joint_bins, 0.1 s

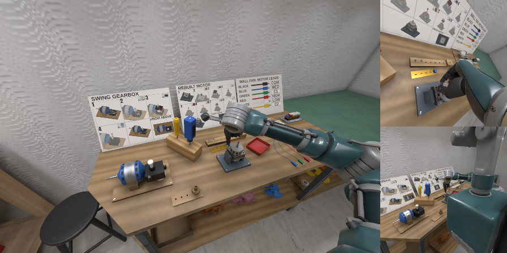R joints 87 61 -80 116 52 -96 80, 540 -260 967, 0 -8 -100, 86 -51 4, 0, tips 15 36 124, 16 57 125, 6 44 72, -10 41 64, -21 39 58. Torso joints 626. Base. Head -9 36. Camera 140 -18 1363, 80 -12 -59, -16 -99 0

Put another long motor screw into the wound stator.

128 127 127 127 127 126 129 0 128 128 128 128 128 128 128 128 128 128 128 128 128 128 128 128 128 128 128 128 128
